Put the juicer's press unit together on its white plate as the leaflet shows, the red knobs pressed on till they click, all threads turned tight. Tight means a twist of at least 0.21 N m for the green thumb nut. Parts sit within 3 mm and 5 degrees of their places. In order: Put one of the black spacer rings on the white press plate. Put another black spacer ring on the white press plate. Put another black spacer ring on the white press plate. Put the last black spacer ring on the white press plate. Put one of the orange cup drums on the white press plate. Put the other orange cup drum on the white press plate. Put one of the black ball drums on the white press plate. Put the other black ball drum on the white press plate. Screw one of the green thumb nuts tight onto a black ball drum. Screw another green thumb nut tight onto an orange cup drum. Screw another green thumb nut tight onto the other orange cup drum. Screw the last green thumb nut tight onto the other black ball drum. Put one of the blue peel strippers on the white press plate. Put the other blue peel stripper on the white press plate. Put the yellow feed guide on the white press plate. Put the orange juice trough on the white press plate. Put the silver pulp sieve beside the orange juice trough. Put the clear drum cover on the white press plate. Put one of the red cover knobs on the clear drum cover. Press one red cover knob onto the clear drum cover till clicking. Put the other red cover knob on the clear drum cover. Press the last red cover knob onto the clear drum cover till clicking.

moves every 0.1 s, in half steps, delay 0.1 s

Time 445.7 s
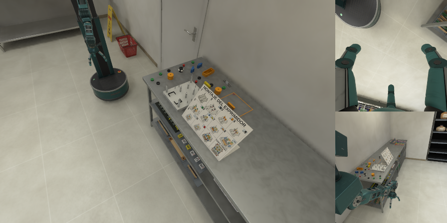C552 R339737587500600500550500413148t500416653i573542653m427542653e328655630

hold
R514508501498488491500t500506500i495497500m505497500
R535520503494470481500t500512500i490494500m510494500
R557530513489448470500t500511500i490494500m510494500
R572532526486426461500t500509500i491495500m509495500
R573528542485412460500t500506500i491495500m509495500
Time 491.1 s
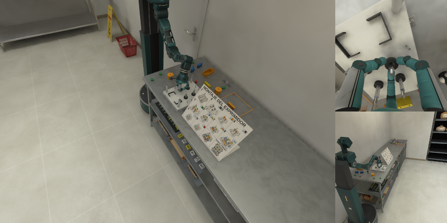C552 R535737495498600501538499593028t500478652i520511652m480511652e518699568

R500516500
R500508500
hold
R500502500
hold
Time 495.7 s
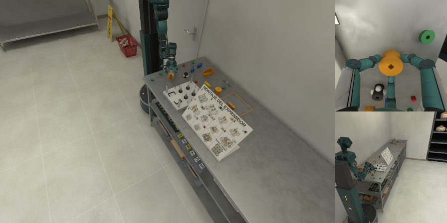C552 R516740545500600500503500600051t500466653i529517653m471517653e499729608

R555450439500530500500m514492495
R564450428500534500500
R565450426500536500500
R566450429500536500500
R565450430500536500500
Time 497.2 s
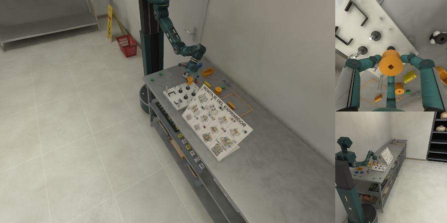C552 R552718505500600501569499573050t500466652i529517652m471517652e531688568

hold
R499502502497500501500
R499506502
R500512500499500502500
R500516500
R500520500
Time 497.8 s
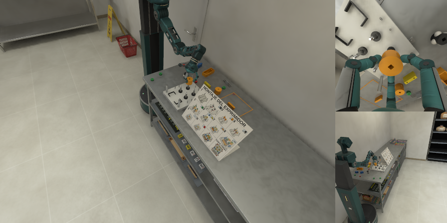C552 R551720505499600499569501573050t500466652i529517652m471517652e531690569

R500520500
R500520500
R499520502
R500524500
R500528500
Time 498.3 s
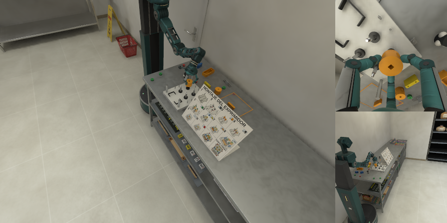C552 R551725505499600500569501573050t500466652i529517652m471517652e531692570

R500530500
R500530500
R500522500
R500514500
R499506502
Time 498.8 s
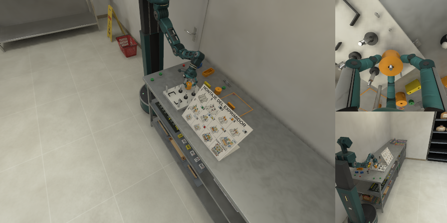C552 R551732505499600500569501573050t500466652i529517652m471517652e530694571

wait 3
R500502500t500506498i493495498m507496498
Rt500500501i499500500m501500500
Rt500499500i501500500m499500500
Rt500499500i501501500m499501500
Rt500498499i502501500m498501500
R500498500500498500500t500501500i499500500m501500500
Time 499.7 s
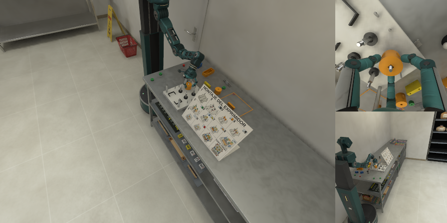C552 R551733505499600499569501573054t500464653i530517653m470518652e530695571

R504476500t500495500i505503500m496502500
R509456500498494499500t500493500i507504500m494504500
R528456499496482498500
R546470500495470497500
R557484499493466496500
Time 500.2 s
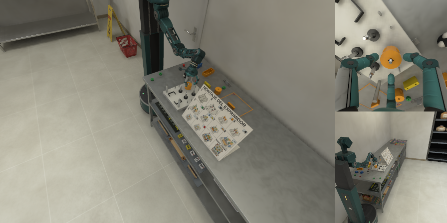C552 R554727505500600498564501577067t500458653i536521653m464521653e531693571

R557494499491466495500
R557498499491464495500
R555500500490464497500
R556500501490466497500
R557500499492466498500
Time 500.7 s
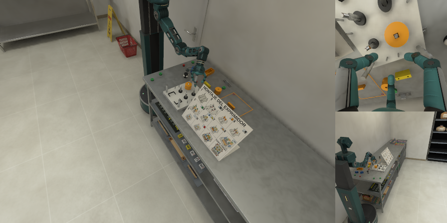C552 R569725505504600492536506593070t500457652i538522653m463521653e535693574

R557498499490466497500
R559498500489464499500
R557500499489466499500
R560498498489466499500
R560500498489466499500
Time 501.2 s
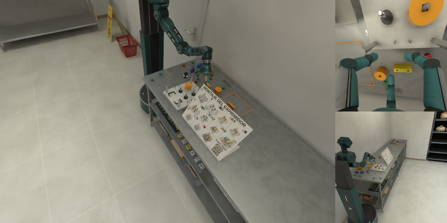C552 R584724504509599485506514599070t500457652i538522653m463521653e539692577

R560498498487466500500
R559498500487466500500
R559498500488466501500
R559500500487466502500
R560500498486466501500
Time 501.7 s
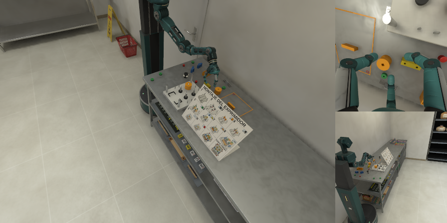C552 R600724504514597479475524594070t500457652i538522653m463521653e543689578

R556500498486468501500
R551498498488472501500
R543498500490478502500
R530500500493484501500
R514500499
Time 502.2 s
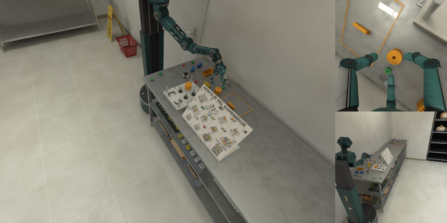C552 R614724503518594472451533581070t500457652i538522653m463521653e548683578

hold
R500498500
hold
R500502500
R500512500e500514500
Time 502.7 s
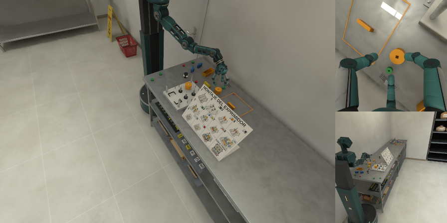C552 R616724503519594472448534578070t500457652i538522653m463521653e548682578

R500526500e500530500
R500540500e500542500
R500542500e500544500
R500536500e500538500
R500522500e500524500
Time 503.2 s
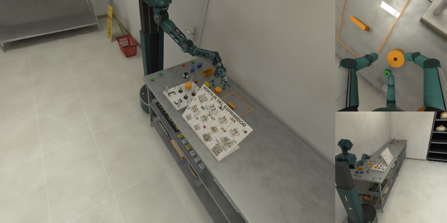C552 R616732503519594472448534578070t500457652i538522653m463521653e548690578

hold
hold
R500502500
R497516501
R497530501t500503500i497498500m502499500
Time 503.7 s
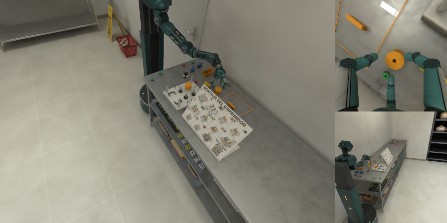C552 R617734503519594472448534578070t500457652i538522653m463521653e548693578

R497542501t500502500m503498500
R499542502t500506499i492495498m508495498
R500530500t500501500i499499500m501499500
R500516500t500505499i494497499m505497499
R500506500t500501501i499500501m500500501
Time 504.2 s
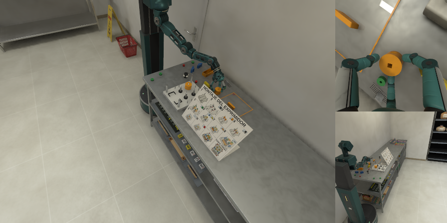C552 R616743503519594472448534578059t500461652i532519652m468518652e548695578

R500502500500498500500t500504500i496498500m503498500
R500500500t500499501i497498501m503498501
Ri499500500m504498500
Rt500503499i497498499m503498499
Rt500509498i491495497m508495497
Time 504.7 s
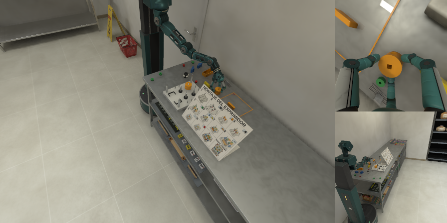C552 R616744503519594472447534578056t500461653i531518653m470517653e547695578

Rt500513496i486492495m513493495
Ri486492495m513492495
Rt500511497i486492495
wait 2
R500496500
R500484500e500482500
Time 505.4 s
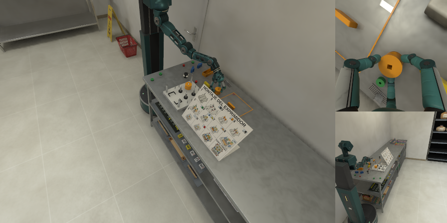C552 R616744503519594472447534578052t500464652i530517652m471517652e547695578

R500466500e500464500
R500450500e500454500
R499444502e500456500
R500448500e500456500
R500454500e500458500
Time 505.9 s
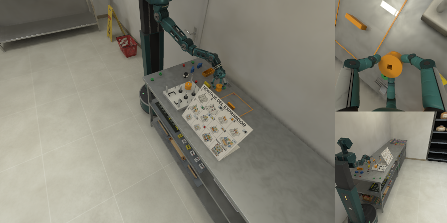C552 R616733503519594472447534578052t500464652i530517652m471517652e547686578

R498460499e500460500
R498464499e500460500
R500478500i485493495m513494496e500464500
R500490500i485493495m513494496
Ri485493495m513494495
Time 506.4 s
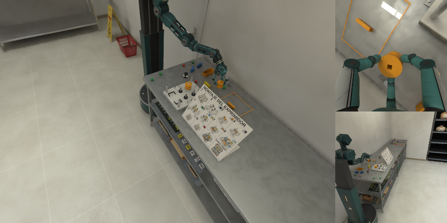C552 R616725503519594472447534578052t500464652i530517652m471517652e547676578

R500500500i485493495m514494495
Ri485494495m514494496
Ri485494495m513494496
R489494499500502500500i485494495m513494496
R470486493500506500500i485494495m514494495
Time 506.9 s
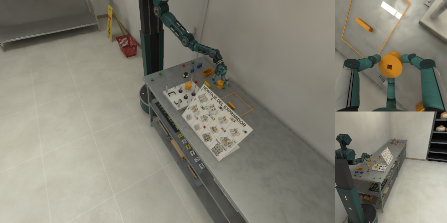C552 R616725503519594472447534578052t500464652i530517652m471517652e547675578

R447478485500512500500i485494495m514494495
R425470480501516503500i485494495m514494496
R415466477501518503500i485494495m514495496
R410464477500520500500i485494495m514495496
R409466476500520500500i485494495m514495495
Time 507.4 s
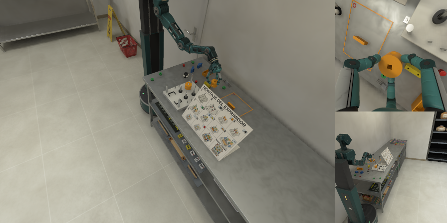C552 R599718499515594470457534584052t500464652i530517652m471517652e540684578

R409472476502520501500i485494495m514495495
R408482473501522503500i485494495m514495496
R407496475499522502500i485494495m514495496
R410510477500522500500i484494495m514495496
R417520478500520500500i484495495m514495496
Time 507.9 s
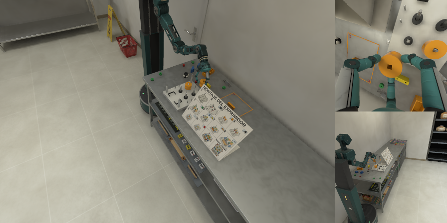C552 R575714492509594467474534590052t500464652i530517652m471517652e531691576

R433522480500516500500i484495495m514495496
R455524487500510500500i484495495m514495496
R474518493497506501500i484495495m514495495
Ri484495495m514495496
Ri484495495m514495496
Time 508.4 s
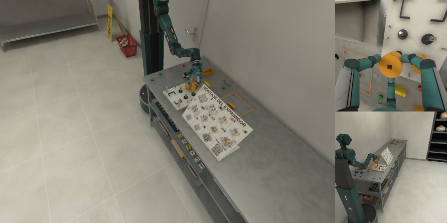C552 R561719488506594466484534593052t500464652i529517652m471517652e524696576

Ri484495495m514495496
Ri484495495m515495496
R500500500503502499500i484495495m515495496
R501500498504502500500i484495495m515495495
R501504498504502500500t500510498i484495495m515495495
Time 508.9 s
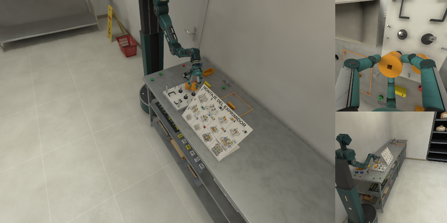C552 R561719488506594467485534593052t500464652i529517652m471517652e524696577

R502512501i484495495m515495495
R500520500i484495495m515495495
R500522500t500510497i484495495m515495495
R500520500i484495495m515496495
R499520502i484495495m515496495
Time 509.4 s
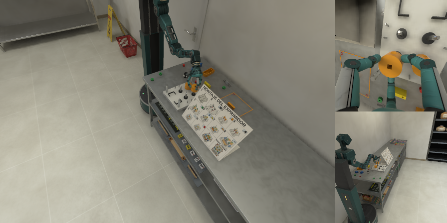C552 R561724488505595468486532594052t500464652i529517652m471517652e524696576

R500522500i484495495m515496495
R500526500i484495495m515496495
R500528500i483495495m515496495
R500530500i483495495m515496495
R500528500i483495495m515496495
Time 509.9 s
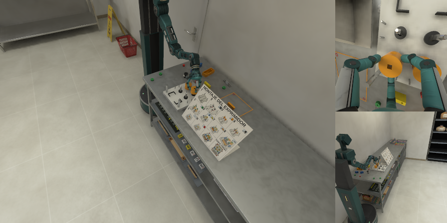C552 R562730488505595468486532594052t500464652i529517652m471517652e523697578

R500520500i483495495m515496495
R500510500i483495495m515496495
Rt500509498i483495495m515496495
Ri483495495m515496495
Ri483495495m515496495
Ri483495495m515496495
Rt500505499i491498498m508498498
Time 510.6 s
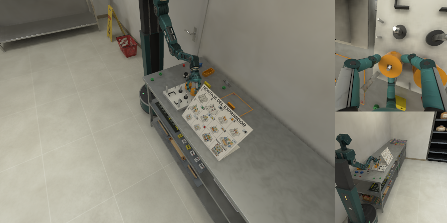C552 R561734488505595468486532594053t500463653i530517653m471517652e523698578

Rt500501500i500500501m501500500
Rt500499500i501500500m499500500
Rt500498500i501501500m499501500
Rt500498500i501501500m498501500
Rt500497500i502501500m498501500
R500486500t500503499i497498499m503498499
R499460502t500508498i491495497m509495497
R497442519503504499500t500512497i486492495m514492495
R491436550508512498500t500510497i486492495m514492495
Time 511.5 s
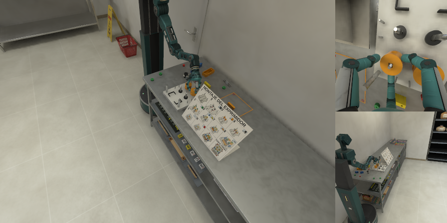C552 R561730488505595468486532594053t500464652i530518652m471517652e523698578

R489444580514520496500t500497502i505503502m494503502
R485460599518524496500
R483474607520526497500
R483480609519526499500
R482494606519526499500t500499500
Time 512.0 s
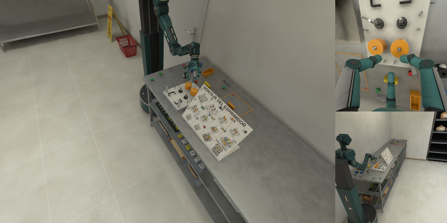C552 R558718509504597478503522598051t500466653i529517652m471517652e524701584

R481518603518524501500
R483542600518524501500
R485558596515522501500
R486564590515520501500
R485562583514518503500
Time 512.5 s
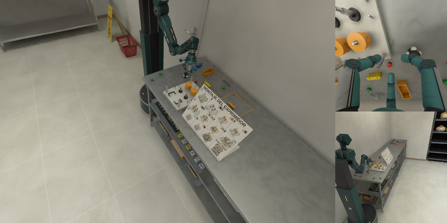C552 R554724536502600491524508597054t500465653i530518653m469518652e523710596

R488552569512514502500
R492540553509510500500
R494524533506506501500
R497510514
hold
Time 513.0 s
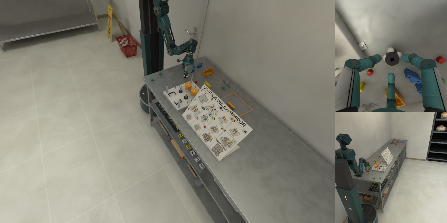C552 R551736552501600500535500594054t500465653i530518653m469518652e518716606

hold
hold
R499510497
R499522497t500503500i497498500m502499500
R500526500t500503499i497498499
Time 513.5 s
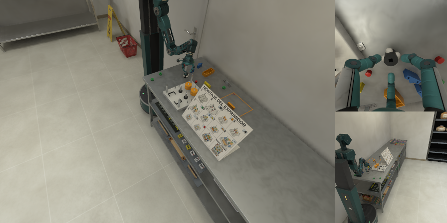C552 R551737552500600500535500594054t500465653i530518653m469518652e517716606

R500522500t500506498i493496498m507496498
R500516500t500501500i499500500m500500501
R500510500t500503499i497498499m503498499
Rt500500501i500500501m500500501
Rt500503501i497498501m504498501
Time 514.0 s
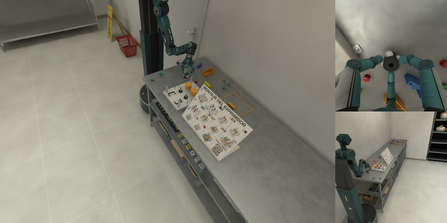C552 R551742552500600500535500594045t500469652i526515652m473516652e516717608

Rt500503501m503498501
Rt500504500i496498500m504498500
Rt500505500i495497500m505497500
R499496497t500501500i499500500m505497500
R497478489t500502499i497498499m503498499
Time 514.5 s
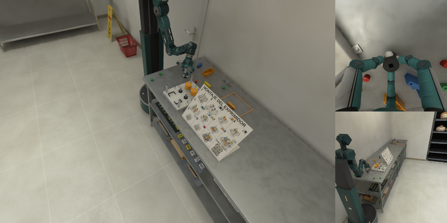C552 R551742552500600500535500594038t500473653i524514653m477514653e516717608

R494458474t500505498i493496497m507496497
R486446445t500507497i491495496m508496496
R477446420500498500500i491494496m508495496
R473446406t500508497i490494495m509495495
R471446405500496500500t500508497i489493495m510494495
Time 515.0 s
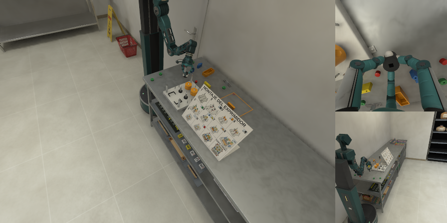C552 R548732542500600500535499594036t500474652i523513653m478513653e519713598

R473446406500494500500i488493495m511494495
R473450406497494501500
R472454403497494501500t500508497
R472460403498492499500
R472472403498490499500
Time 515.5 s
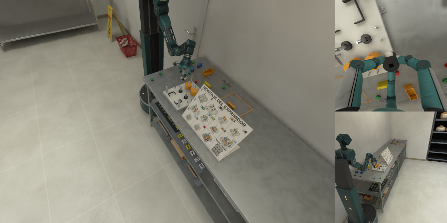C552 R541719516500600501530500595035t500474652i523513652m478513652e520700579

R473484411498490499500
R481502431498492499500
R488514455
R495514479
R501504494498498499500
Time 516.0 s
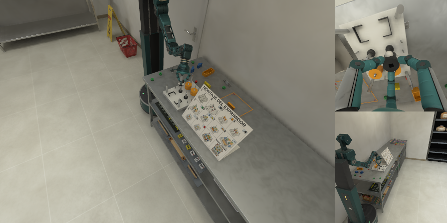C552 R535716496500600501523499597035t500474652i523513652m478513652e517689567

hold
hold
R500500500504500500500
R500502500512498499500
hold
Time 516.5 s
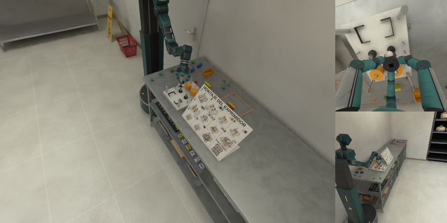C552 R535717495501600501522498597035t500474652i523513652m478513652e517688566

R500504500
R500510500
R500516500
R500520500
R500520500
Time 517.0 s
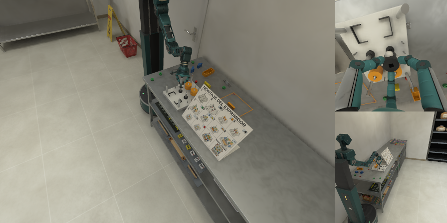C552 R535719495501600505521494598035t500474652i523513652m478513652e516687565

R500520500
R500522500
R500526500
R500528500
R500530500
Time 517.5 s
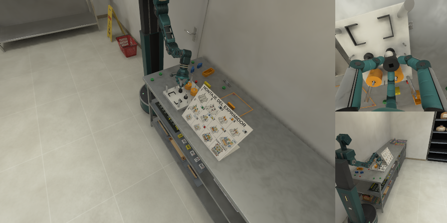C552 R535725495501600506522494597035t500474652i523513652m478513652e516689567

R500528500
R500524500
R500516500
hold
hold
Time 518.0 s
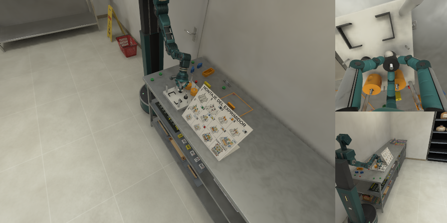C552 R535732495501600505521495598035t500474652i523513652m478513652e515691568

R502502501t500506498i491494496m508496496
Rt500502499i497498499m503499499
Rt500499500i501500500m499500500
R500502500t500499500i501501500m499501500
Rt500498500i502501500m498501500
R500496500t500500499i500500499m499500500
R504478502500498500500t500497500i503501500m497502500
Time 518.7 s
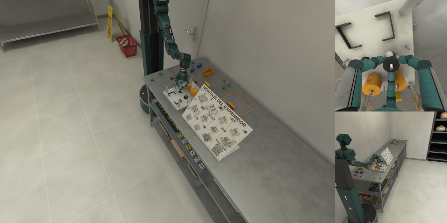C552 R535732495501600505521495598039t500472652i525514653m476514652e515692568

R511456506500494500500t500491500i508504500m492505500
R536444517498486499500t500491501i508505500m491505500
R560444528497478501500
R575446534496474500500
R579450535496472500500
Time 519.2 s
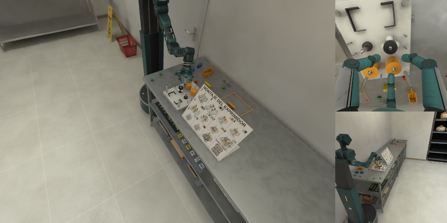C552 R544720499500600504510496599058t500463653i532519652m468519652e519690569

R575454534496472500500
R568458530497474501500
R553468524498480499500
R538478518498486499500
R519488510
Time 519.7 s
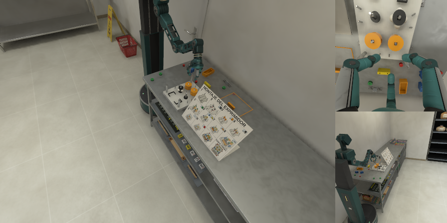C552 R561710507500600500488500599059t500462653i533519652m467519652e528687571

hold
hold
hold
hold
B499500500
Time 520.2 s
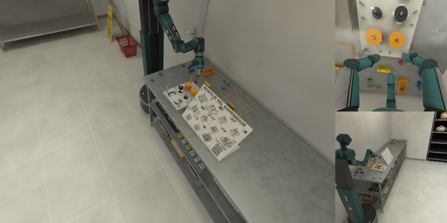C552 R563709508500600500486500599059t500462653i533519652m467519652e530686572

B490500500
B476500500
B465500500
B466500500
B477500501
